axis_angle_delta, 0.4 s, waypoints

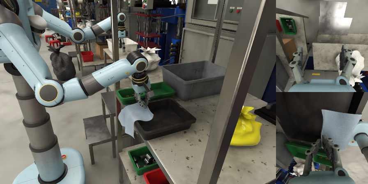R 525 -391 74, 25 17 -95, -96 -5 -26, 3. L 615 241 166, 0 0 -100, 0 100 0, 104. Camera 226 -1023 497, 34 82 -46, 93 -38 1

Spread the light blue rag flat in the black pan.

right position: 2.7 -3.2 -0.2; rotation: 0.45 -0.49 0.75 0.8; gripper: 0.0
left position: 0.0 0.0 0.0
